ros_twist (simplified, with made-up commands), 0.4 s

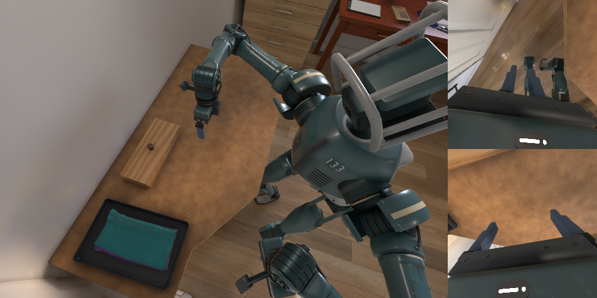R 371 -261 180, 0 0 -100, -61 -79 1, 110. L 360 222 181, 0 0 -100, -18 -98 0, 24. Base. Camera 491 174 808, -20 -44 -88, -94 33 5

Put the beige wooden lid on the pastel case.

right_twist: {linear: {x: -0.021, y: 0.003, z: -0.001}, angular: {x: 0.00, y: 0.00, z: 0.00}}
right_gripper: {position: 0.110}
left_twist: {linear: {x: 0.000, y: 0.000, z: 0.000}, angular: {x: 0.00, y: 0.00, z: 0.00}}
left_gripper: {position: 0.024}
cmd_vel: {linear: {x: 0.000, y: 0.000}, angular: {z: 0.000}}
